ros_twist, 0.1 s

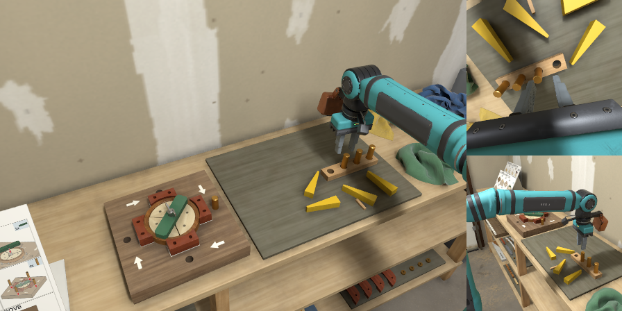R 599 112 977, 0 1 -100, -15 99 1, 33. Camera -212 538 1710, 74 -8 -67, -11 -99 -1

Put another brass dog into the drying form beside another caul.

twist: {linear: {x: 0.008, y: -0.011, z: -0.006}, angular: {x: 0.00, y: 0.00, z: 0.00}}
gripper: {position: 0.033}
